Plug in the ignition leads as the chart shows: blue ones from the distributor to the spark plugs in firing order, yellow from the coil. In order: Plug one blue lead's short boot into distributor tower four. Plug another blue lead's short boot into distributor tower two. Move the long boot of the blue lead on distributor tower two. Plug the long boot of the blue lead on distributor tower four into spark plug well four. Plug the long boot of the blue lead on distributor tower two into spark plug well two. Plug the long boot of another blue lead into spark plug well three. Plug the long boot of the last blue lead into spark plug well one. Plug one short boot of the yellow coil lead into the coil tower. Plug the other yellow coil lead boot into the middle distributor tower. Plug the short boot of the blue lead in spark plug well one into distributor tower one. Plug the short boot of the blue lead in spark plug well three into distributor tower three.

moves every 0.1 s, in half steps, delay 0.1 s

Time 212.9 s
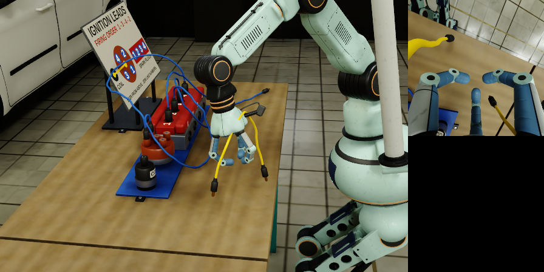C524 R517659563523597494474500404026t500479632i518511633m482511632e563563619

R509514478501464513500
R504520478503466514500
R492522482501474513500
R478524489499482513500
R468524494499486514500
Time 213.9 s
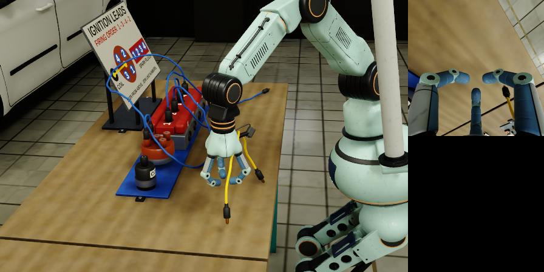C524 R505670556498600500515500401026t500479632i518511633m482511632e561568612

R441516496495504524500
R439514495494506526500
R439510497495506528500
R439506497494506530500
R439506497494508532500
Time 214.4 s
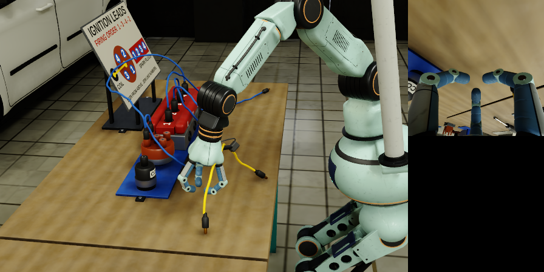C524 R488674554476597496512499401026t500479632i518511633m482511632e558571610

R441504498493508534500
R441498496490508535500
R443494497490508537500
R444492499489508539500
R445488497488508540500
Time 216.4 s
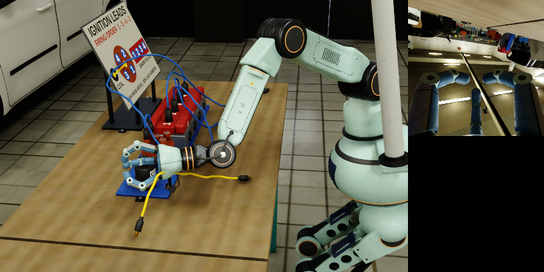C524 R442654553401503485513466407026t500479632i518511633m482511632e547589605

R486480499501500498500
R489478500500500494500
R493480501499500491500
R496486500500500494500
hold
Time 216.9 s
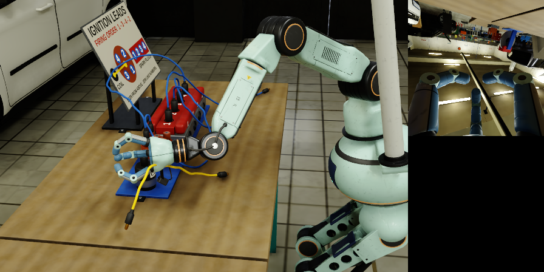C524 R438649553401505485513466407026t500479632i518511633m482511632e548587606

hold
hold
hold
hold
hold
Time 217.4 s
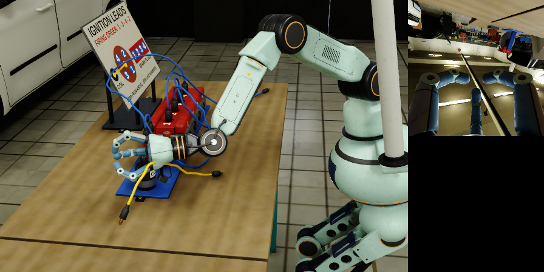C524 R438648553401506485512466407026t500479632i518511633m482511632e548586606

hold
hold
hold
hold
hold
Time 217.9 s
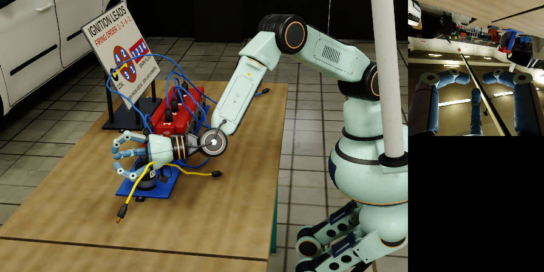C524 R438648553401506485512466407026t500479632i518511633m482511632e548586606

hold
hold
hold
hold
hold
hold
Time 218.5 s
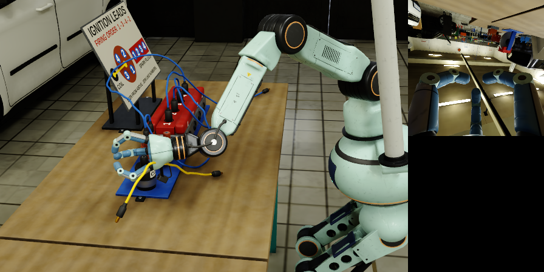C524 R438648553401506485512466407026t500479632i518511633m482511632e548586606

hold
hold
hold
hold
hold
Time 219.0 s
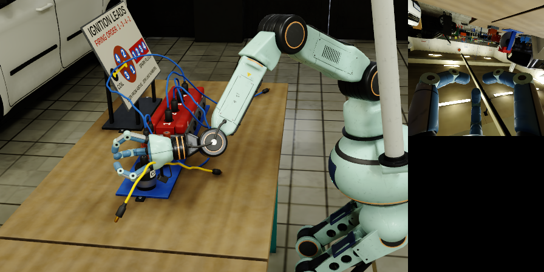C524 R438648553401506485512466407026t500479632i518511633m482511632e548586606

hold
hold
hold
hold
hold
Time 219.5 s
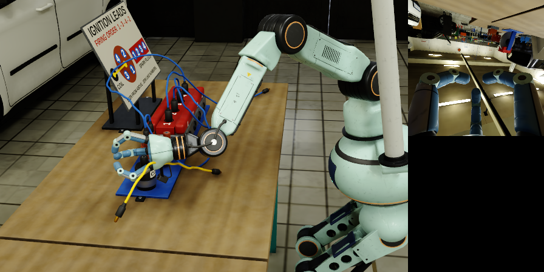C524 R438648553401506485512466407026t500479632i518511633m482511632e548586606

hold
hold
hold
hold
hold
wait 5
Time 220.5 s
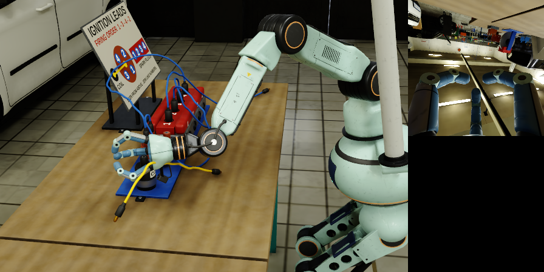C524 R438648553401506485512466407026t500479632i518511633m482511632e548586606

hold
hold
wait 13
R506506500503500499500
R511514500506500500500
R515518500511500500500
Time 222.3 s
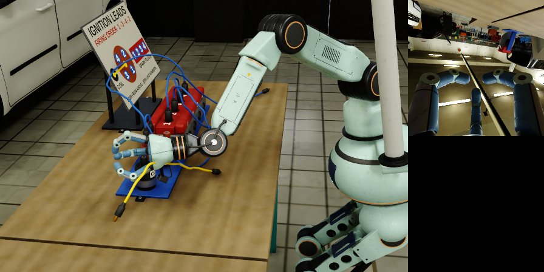C524 R438649553401507485512466407026t500479632i518511633m482511632e548586606

R515520500514500501500
R517520500516502502500
R517520500519502501500
R519520501523500501500
R523522503530500501500
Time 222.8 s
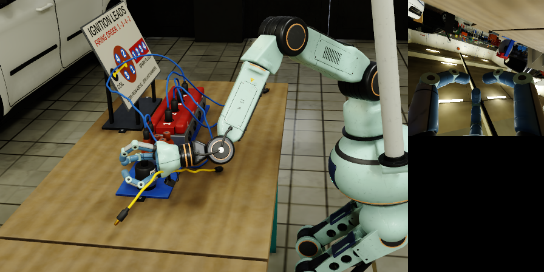C524 R443654553401507486512480403026t500479632i518511633m482511632e548587605

R525526503538500502500
R525526503542500504500
R522522504543500504500
R516518502542500504500
R512514503542498504500
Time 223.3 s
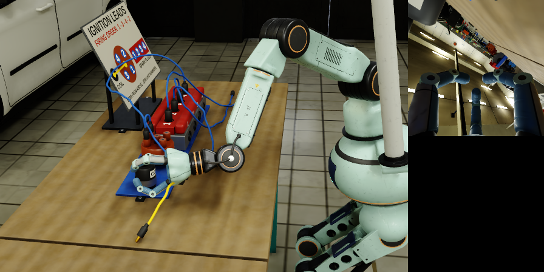C524 R449660554401509489512515402026t500479632i518511633m482511632e549588603

R508510501540498503500
R506510502540498503500
R504510500537498504500
R504510501537498504500
R504510501540498503500
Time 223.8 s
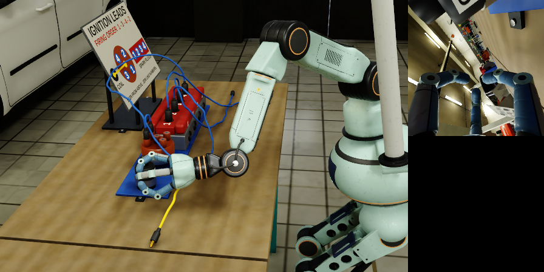C524 R451664555401509491513551415026t500479632i518511633m482511632e549589601

R501510503540498503500
R497508503540498503500
R488502502542496504500
R484496502542496504500
R484490502531496504500
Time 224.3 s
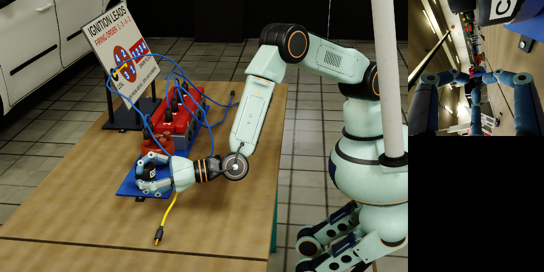C524 R451666555401509491512580441026t500479632i518511633m482511632e548591601

R487486501517498500500
R488482502509500499500
R492482503504500500500
R495480502503500499500
R496480500503500497500
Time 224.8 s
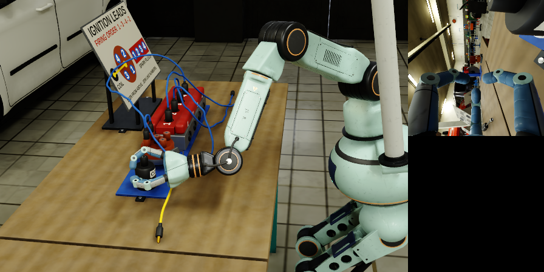C524 R447662556401509492512589456026t500479632i518511633m482511632e548590602

R498488499
R500496500
hold
hold
hold
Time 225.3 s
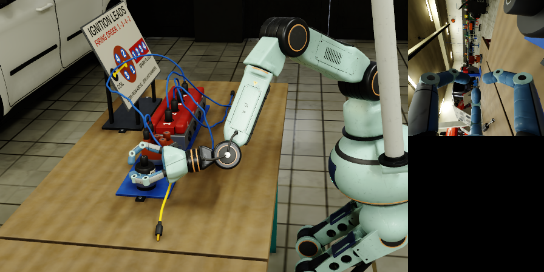C524 R447659556401511492513590458026t500479632i518511633m482511632e549587603

hold
hold
hold
hold
hold
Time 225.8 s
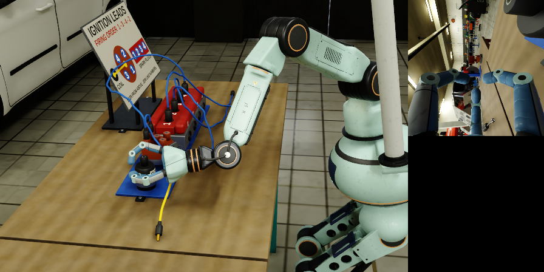C524 R447659556401511492513590457026t500479632i518511633m482511632e549587603

hold
hold
hold
hold
hold
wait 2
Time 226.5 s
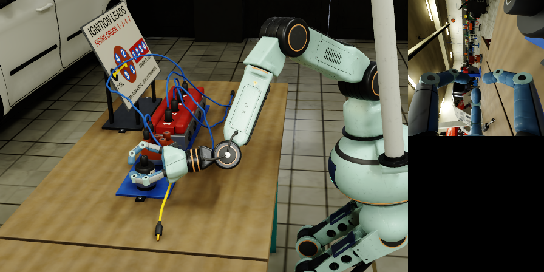C524 R447659556401511492513590457026t500479632i518511633m482511632e549587603

hold
hold
hold
hold
hold
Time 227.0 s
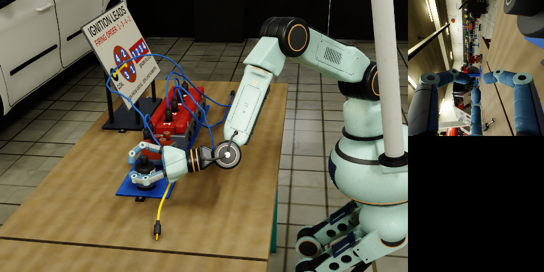C524 R447659556401511492513590457026t500479632i518511633m482511632e549587603

hold
hold
hold
hold
hold
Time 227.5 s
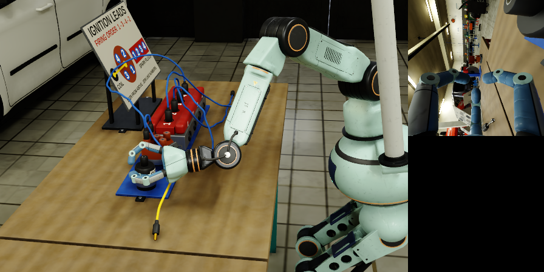C524 R447659556401511492513590457026t500479632i518511633m482511632e549587603

hold
hold
hold
hold
hold
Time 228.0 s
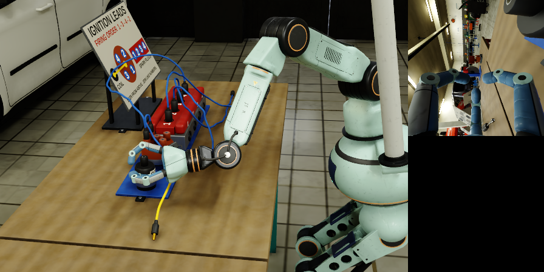C524 R447659556401511492513590457026t500479632i518511633m482511632e549587603

hold
hold
hold
hold
hold
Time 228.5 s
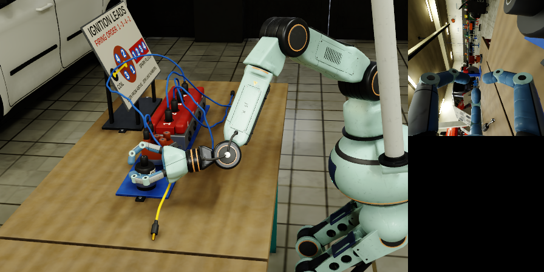C524 R447659556401511492513590457026t500479632i518511633m482511632e549587603

hold
hold
hold
hold
hold
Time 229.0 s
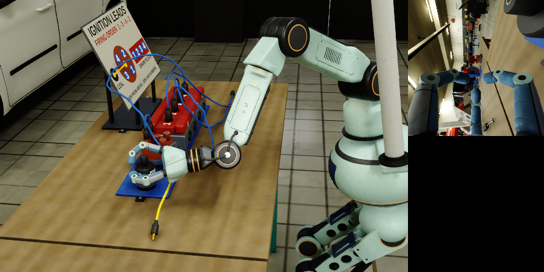C524 R447659556401511492513590457026t500479632i518511633m482511632e549587603

hold
hold
hold
hold
hold
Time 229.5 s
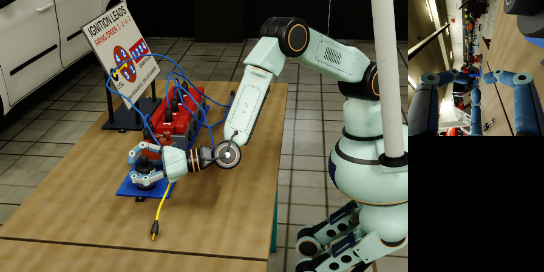C524 R447659556401511492513590457026t500479632i518511633m482511632e549587603

hold
hold
hold
hold
hold
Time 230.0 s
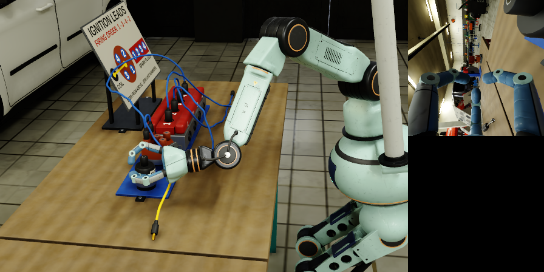C524 R447659556401511492513590457026t500479632i518511633m482511632e549587603

hold
hold
hold
hold
hold
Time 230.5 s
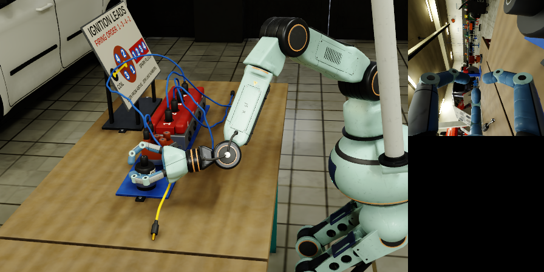C524 R447659556401511492513590457026t500479632i518511633m482511632e549587603

hold
hold
hold
hold
hold
